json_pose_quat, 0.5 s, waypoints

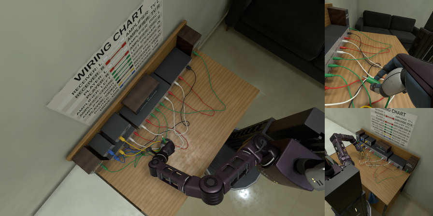R 291 -516 142, -21 -45 -87, -91 42 1, 1, tips 14 30 104, 14 49 106, 6 37 54, -8 35 48, -18 34 44. Base. Camera 368 -467 1240, -19 -15 -97, -61 79 0
{"arm": {"position": [0.291, -0.516, 0.142], "rotation": [0.219, 0.522, -0.813, 0.137], "gripper": 0.001, "thumb": [0.014, 0.030, 0.104], "index": [0.014, 0.049, 0.106], "middle": [0.006, 0.037, 0.054], "ring": [-0.008, 0.035, 0.048], "little": [-0.018, 0.034, 0.044]}, "base": [0.000, 0.000, 0.000]}

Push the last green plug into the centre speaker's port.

{"arm": {"gripper": 0.000, "thumb": [0.014, 0.038, 0.102], "index": [0.015, 0.039, 0.103], "middle": [0.006, 0.037, 0.055]}}
